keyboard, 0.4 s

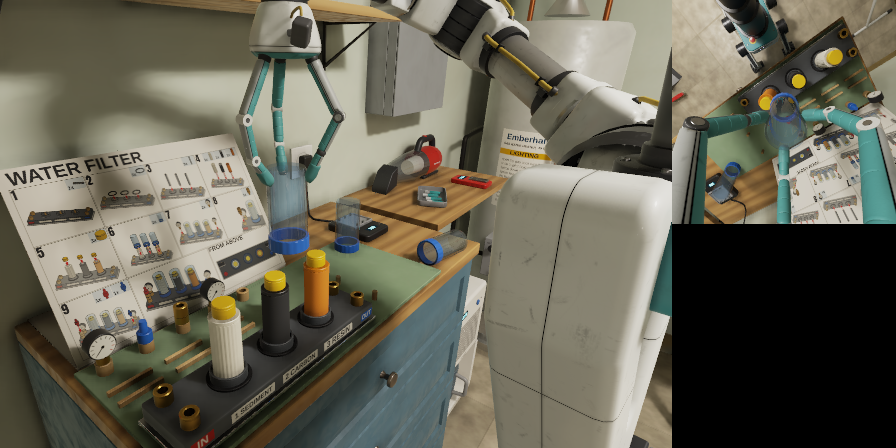R -60 154 556, 0 100 0, -98 0 20, 49, tips 0 -28 199, 28 16 199, -28 16 199. Base. Camera 433, 1 38 93, 100 -2 0

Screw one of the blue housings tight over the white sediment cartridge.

> a44 s79 q13 x15
